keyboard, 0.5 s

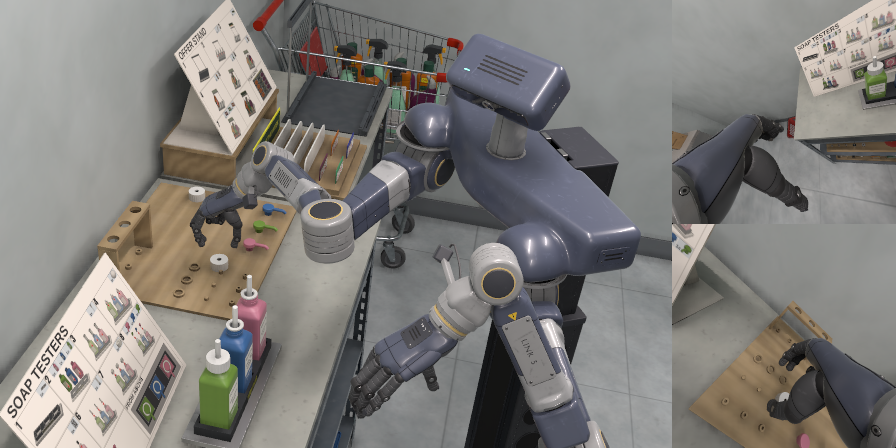R -185 1136 1543, 0 100 0, -99 0 10, 55, tips 15 12 124, 24 82 126, 6 82 126, -10 40 66, -22 39 59. L 143 905 888, 0 100 0, 96 0 29, 96, tips 15 12 123, 21 -106 124, 4 -106 125, -13 -107 122, -28 -104 102. Base. Camera 1286, 4 57 82, 100 -6 0

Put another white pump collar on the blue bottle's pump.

R> a9 f62 w80 q1
